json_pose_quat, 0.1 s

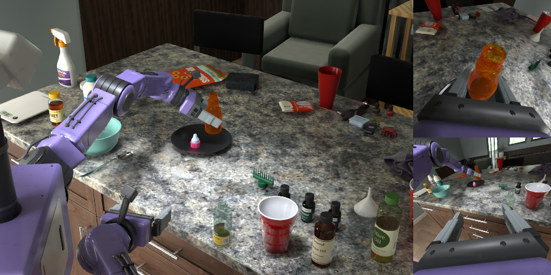R 291 158 190, 33 90 -28, 94 -34 1, 88. L 495 771 97, 84 -10 -53, -11 -99 1, 54. Camera 360 -845 918, 5 87 -48, 100 -7 -1
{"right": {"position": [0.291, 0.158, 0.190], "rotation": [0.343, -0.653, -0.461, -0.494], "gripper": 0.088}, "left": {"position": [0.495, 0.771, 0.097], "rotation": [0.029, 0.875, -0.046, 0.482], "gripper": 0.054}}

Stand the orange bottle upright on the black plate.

{"left": {"position": [0.490, 0.797, 0.071], "rotation": [0.021, 0.873, -0.041, 0.485], "gripper": 0.045}}
